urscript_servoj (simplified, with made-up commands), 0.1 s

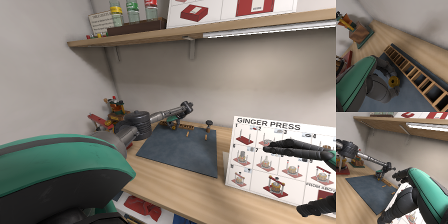R joints 66 65 -61 131 106 -29 -3, 375 1 272, -4 64 -77, 49 68 54, 96, tips 15 -12 123, 21 106 124, 4 106 125, -13 107 122, -28 104 102. L joints 72 43 -72 46 40 -90 106, 569 526 32, 0 1 -100, 19 -98 0, 21, tips 16 -29 123, 24 -65 125, 6 -64 125, -10 -40 62, -21 -39 55. Torso joints 294. Base. Head 46 26. Camera 99 66 526, 59 64 -48, 71 -70 -5
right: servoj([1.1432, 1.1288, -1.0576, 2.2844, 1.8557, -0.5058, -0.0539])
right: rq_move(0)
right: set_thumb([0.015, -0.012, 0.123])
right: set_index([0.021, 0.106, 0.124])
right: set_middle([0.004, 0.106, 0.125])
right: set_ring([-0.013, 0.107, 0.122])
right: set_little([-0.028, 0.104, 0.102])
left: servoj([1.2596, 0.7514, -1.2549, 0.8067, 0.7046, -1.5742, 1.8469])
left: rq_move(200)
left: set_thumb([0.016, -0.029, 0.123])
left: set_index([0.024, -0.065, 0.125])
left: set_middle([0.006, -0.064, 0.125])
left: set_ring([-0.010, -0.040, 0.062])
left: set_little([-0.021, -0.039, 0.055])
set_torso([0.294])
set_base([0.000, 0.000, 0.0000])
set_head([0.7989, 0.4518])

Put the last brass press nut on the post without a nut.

right: servoj([1.1438, 1.1293, -1.0582, 2.2860, 1.8536, -0.5051, -0.0516])
left: servoj([1.2546, 0.8507, -1.2350, 0.9368, 0.7179, -1.6283, 1.8571])
left: rq_move(240)
left: set_thumb([0.017, -0.048, 0.117])
left: set_index([0.022, -0.055, 0.122])
left: set_middle([0.005, -0.053, 0.121])
left: set_ring([-0.010, -0.040, 0.060])
left: set_little([-0.021, -0.039, 0.054])
set_base([0.000, 0.000, 0.0001])
set_head([0.7967, 0.4503])
